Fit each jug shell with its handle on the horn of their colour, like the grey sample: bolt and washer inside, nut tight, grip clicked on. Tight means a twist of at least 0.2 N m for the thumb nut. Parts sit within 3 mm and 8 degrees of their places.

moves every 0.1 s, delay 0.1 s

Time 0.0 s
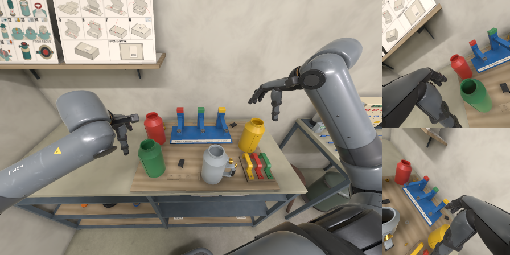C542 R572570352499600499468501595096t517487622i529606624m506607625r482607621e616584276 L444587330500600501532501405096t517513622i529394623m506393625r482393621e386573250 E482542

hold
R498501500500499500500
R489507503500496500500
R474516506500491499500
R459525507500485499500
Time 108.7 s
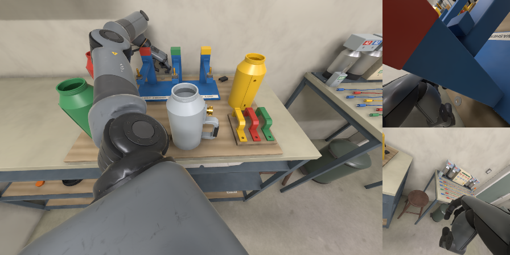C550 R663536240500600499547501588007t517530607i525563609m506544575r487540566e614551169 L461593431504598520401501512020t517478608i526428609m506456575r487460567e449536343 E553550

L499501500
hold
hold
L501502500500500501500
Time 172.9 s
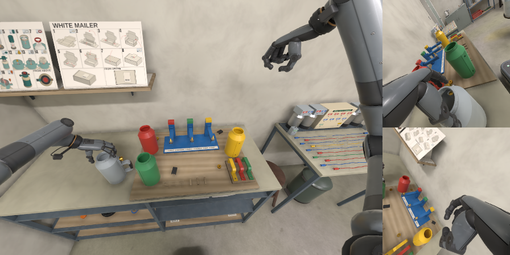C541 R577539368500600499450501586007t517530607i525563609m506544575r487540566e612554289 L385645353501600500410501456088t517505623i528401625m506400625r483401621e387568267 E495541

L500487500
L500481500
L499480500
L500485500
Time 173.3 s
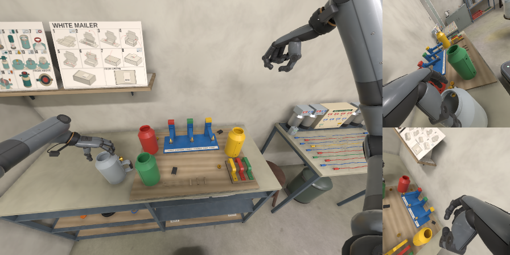C541 R577539368500600499450501586007t517530607i525563609m506544575r487540566e612554289 L385638353501600500410501456087t517505624i528401625m506401625r483401621e385565265 E495541

L500491500
hold
hold
hold
hold
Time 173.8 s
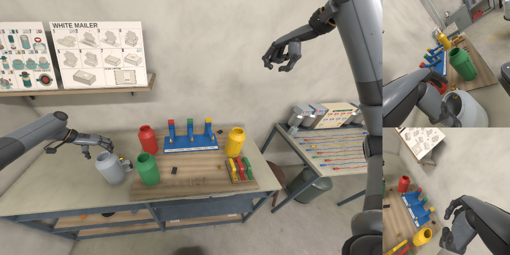C541 R577539368500600499450501586007t517530607i525563609m506544575r487540566e612554289 L385636353501600500410501456087t517505624i528401625m506401625r483401621e385564264 E495541

hold
Rt500497504i500505505m500500504r500500501
Rt499486512i501518514m500503520r500499514
Rt500473516i503533515m500523542r500508537
Rt500466511i503533509m500555544r497544552
Rt501471502i502524500m500554528r495561540
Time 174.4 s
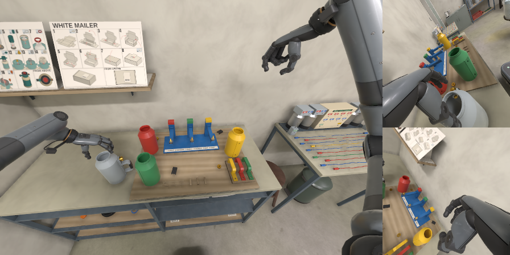C541 R577539368500600499450501586045t516510622i527589625m506554608r487541593e612554289 L385636353501600500410501456087t517505624i528401625m506401625r483401621e385564264 E495541

Rm500537509r496552517
Rm500518500r497529500
Rm500509499r499513498
hold
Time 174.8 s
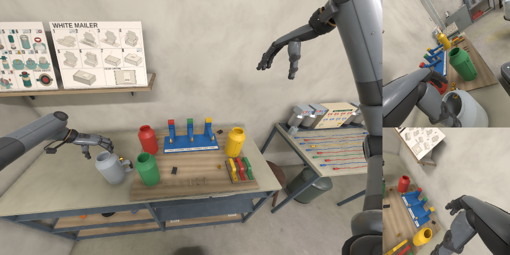C541 R577539368500600499450501586096t517488622i529606624m506604626r482602622e612554289 L385636353501600500410501456087t517505624i528401625m506401625r483401621e385564264 E495541

hold
R500506503500501500500t500505502i500495501m500494500r500496500 L502494500500498500500e497493497
R500514506500502500500r500496500 L505486500500495500500e494487492
R500527512500504500500r500496500 L509475500500490500500
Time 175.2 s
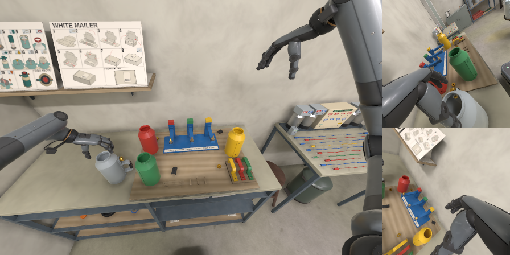C541 R577540369500600499450501587096t517490622i529603624m506604625r482604621e612555289 L386634353501600500411501454087t517505624i528401625m506401625r483401621e383561263 E495541

R501538516500506500500r500498500 L513467500500486500500
R501547518500506500500 L516463500500483501500
R501551519500506500500 L519462501500481501500
R501553520500507500500 L520463500500480500500
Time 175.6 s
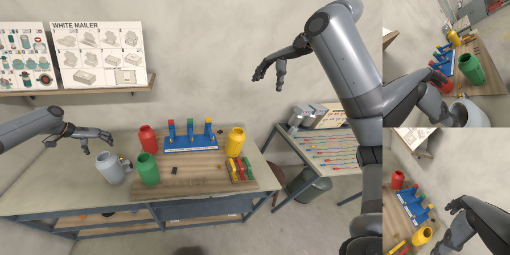C541 R577558376500600499458501591092t517492623i529601625m506601625r483601621e612564287 L391620354500600500423500436087t517505624i528401625m506401625r483401621e379551253 E495541

R501553521501507500500 L519464500500480499500
R500553520501507500500 L518466501500481500500
R500553519501506500500 L518468501500481500500
R500553519500506500500 L517472501500482500500
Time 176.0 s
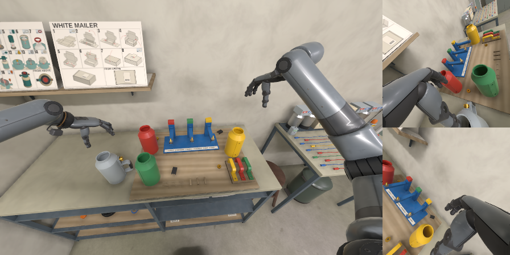C541 R577581385500600499467501595092t517492623i529601624m506601625r483601621e611573286 L399605354500600501445500416087t517505624i528401625m506401625r483401621e378542246 E495541

R501553520500507500500 L515477500500483500500
R500553520501507500500 L511485500500487500500
R500553519501506500500 L507492501501492499500
R500553519500506500500 L503497501
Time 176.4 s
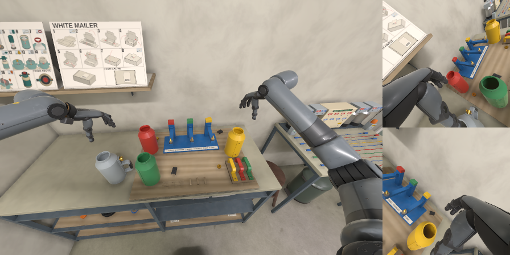C541 R577604393500600499477501597092t517493623i529601624m506601625r483601621e606582287 L405596354500600501465501406087t517505624i528401625m506401625r483401621e378539244 E495541

R500552518500506500500
R500549517501506500500 L500500500
R501544515501505500500
R501532510501503500500
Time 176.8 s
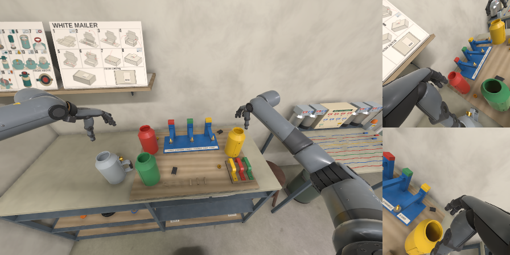C541 R578626400500600498485502599092t517493623i529601624m506601625r483601621e599588290 L406596354500600502466502406087t517505624i528401625m506401625r483401621e378539243 E495541

R500519506501502500500
R500509502
hold
hold
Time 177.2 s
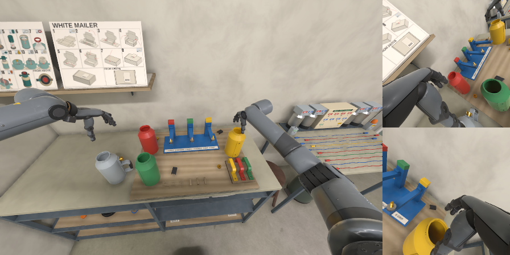C541 R577634403500600499488501599092t517493623i529601624m506601625r483601621e596589290 L406596354501600502466502406087t517505624i528401625m506401625r483401621e378539243 E495541

hold
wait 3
R500500500 L500501499
hold
hold
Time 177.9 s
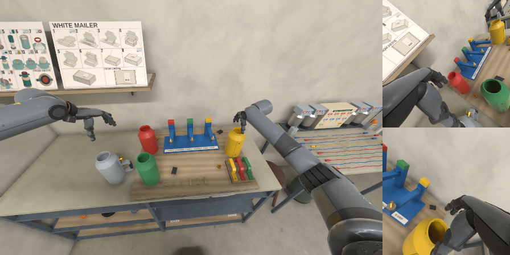C541 R577634403500600499488501599092t517493623i529601624m506601625r483601621e596589290 L406596354501600502466502406087t517505624i528401625m506401625r483401621e378539243 E495541

hold
R500503500
R499507499
R498513499
R498516499
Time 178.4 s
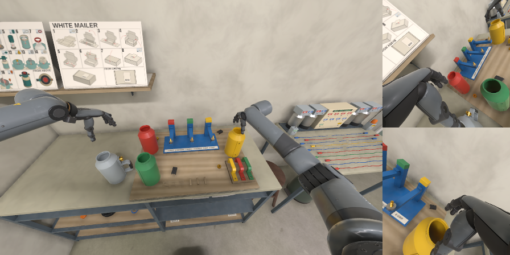C541 R577636402500600499488501599092t517493623i529601624m506601625r483601621e596590290 L406596354501600502466502406087t517505624i528401625m506401625r483401621e378539243 E495541

R499518499500501500500
R499517499
R499513500
R500507500
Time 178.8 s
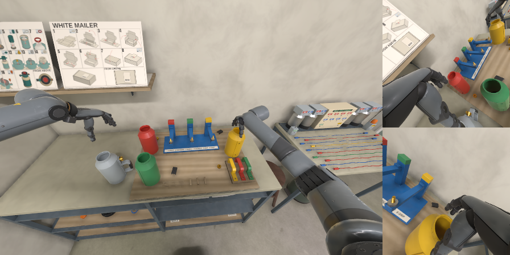C541 R576643402500600499488501599092t517493623i529601624m506601625r483601621e594593290 L406596354501600502466502406087t517505624i528401625m506401625r483401621e378539243 E495541

hold
hold
Rt500504500i500496500m500498500r500498500
Rt500506500i499494500m500496500r500496500
Ri499494500m500496500
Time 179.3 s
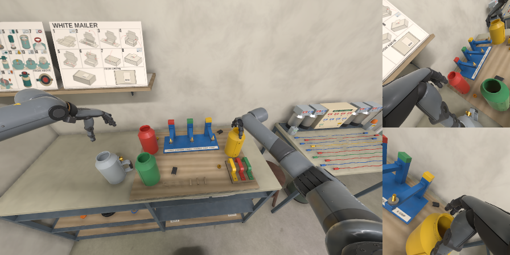C541 R576644402500600499489501599088t517495624i528598625m506600625r483600621e594593290 L406596354501600502466502406087t517505624i528401625m506401625r483401621e378539243 E495541

Rt499505500i499495500m500496500r500496500
Rt499505500i499494500m500495500r500496500
Rt500506500i499494500m500495500r500496500
Rt500505500i499494500m500495500r500496500
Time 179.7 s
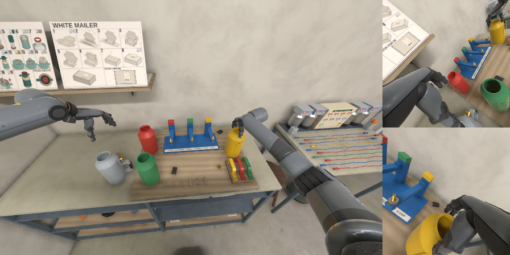C541 R576644402500600499489501599074t517501624i528590625m506594625r483595621e594593290 L406596354501600502466502406087t517505624i528401625m506401625r483401621e378539243 E495541

Rt500505500i499494500m500495500r500496500
Rt500505500i499495500m500495500r500496500
Rt500501500i499495500m500495500r500496500
Rt500499500i500499500m500495500r500496500
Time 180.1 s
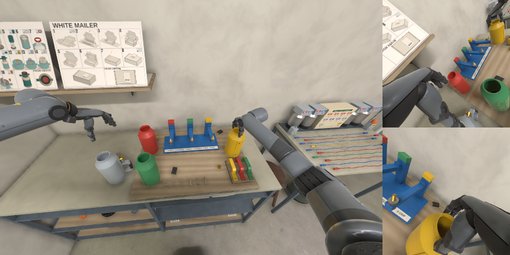C541 R576644402500600499489501599064t517505623i527584625m506588625r484589621e594593290 L406596354501600502466502406087t517505624i528401625m506401625r483401621e378539243 E495541

Rt501521498i499489499m500495499r501492500
Rt503544491i498478497m500490498r501493500
Rt506559480i497468493m500484497
Rt506556481m500482497
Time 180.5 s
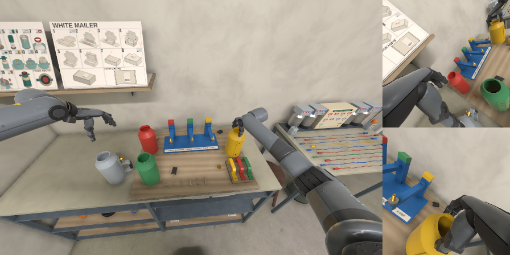C541 R576644402500600499489501599060t515510623i527583625m506588625r484582621e594593290 L406596354501600502466502406087t517505624i528401625m506401625r483401621e378539243 E495541

R500500500t508556479i497464491m500477496r501491499
hold
Rt509556479
hold
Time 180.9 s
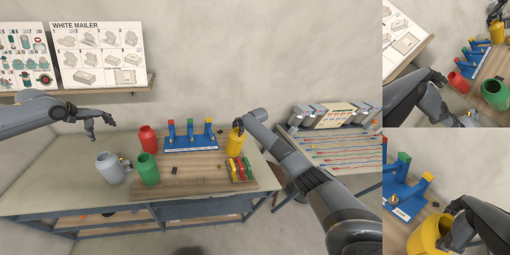C541 R577644402500600499489501599059t515510624i527583625m506588625r484581621e594593290 L406596354501600502466502406087t517505624i528401625m506401625r483401621e378539243 E495541

hold
R500497500
R501492499
R502486498501498500500
R504483495503495500500e514494494
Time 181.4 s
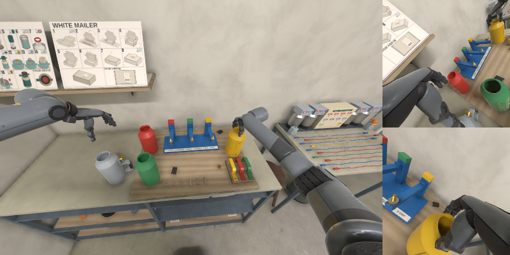C541 R577642402500600499488501599059t516509624i527583625m506588625r484580621e595592289 L406596354501600501466502406087t517505624i528401625m506401625r483401621e378539243 E495541

R507484491505491500500
R510487487506488500500 L500499499
R511493485507485500500
R511497484508484499500
